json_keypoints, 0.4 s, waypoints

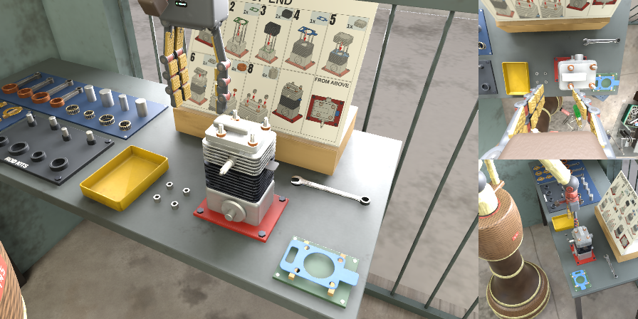R 504 191 259, 0 0 -100, 71 -70 0, 65. Camera 403 -329 542, 24 75 -62, 95 -31 -1
{"arm": {"points": [504.6, 190.9, 378.8, 474.2, 220.8, 258.8, 534.6, 161.5, 258.7]}}

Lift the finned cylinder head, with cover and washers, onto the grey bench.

{"arm": {"points": [561.4, 170.1, 369.8, 512.8, 218.0, 249.6, 610.2, 121.6, 249.9]}}
